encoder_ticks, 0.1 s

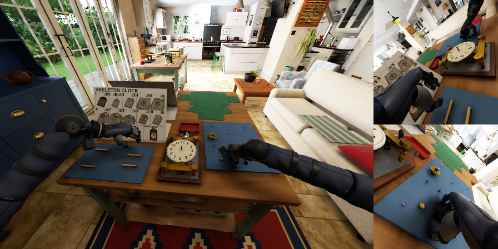R joints 65 52 -76 117 40 -75 66, 534 -187 6, 0 0 -100, 100 2 0, 16, tips 17 24 106, 17 68 107, 6 43 71, -10 40 62, -21 40 56. L joints 27 58 -11 112 84 -68 -18, 519 271 112, 18 -19 -97, -67 70 -26, 25, tips 15 -27 124, 24 -67 125, 6 -67 125, -10 -41 66, -22 -39 60. Torso joints 580. Base. Camera 137 6 513, 80 5 -60, 6 -100 0
2784,2635,1187,3374,2505,1199,2794,16,17,24,106,17,68,107,6,43,71,-10,40,62,-21,40,56,2355,2703,1927,3321,3007,1276,1840,25,15,-27,124,24,-67,125,6,-67,125,-10,-41,66,-22,-39,60,580,0,0,2048

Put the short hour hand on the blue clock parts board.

2783,2635,1186,3373,2505,1200,2794,12,17,30,105,18,64,106,6,44,73,-10,40,65,-21,39,58,2355,2702,1927,3320,3007,1276,1840,26,15,-26,125,23,-67,125,6,-67,125,-10,-41,67,-21,-39,59,580,0,0,2048
